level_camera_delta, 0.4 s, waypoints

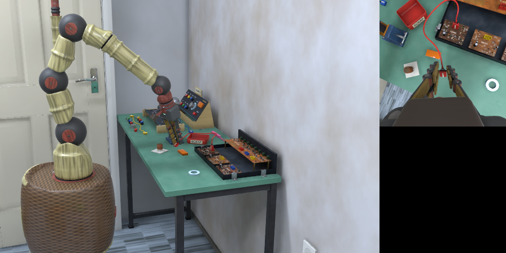R -53 612 1936, 24 93 28, 66 6 -75, 21. Base. Camera 707, 0 27 96, 100 0 0

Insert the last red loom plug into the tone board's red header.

R540500480522486478479 B500500500
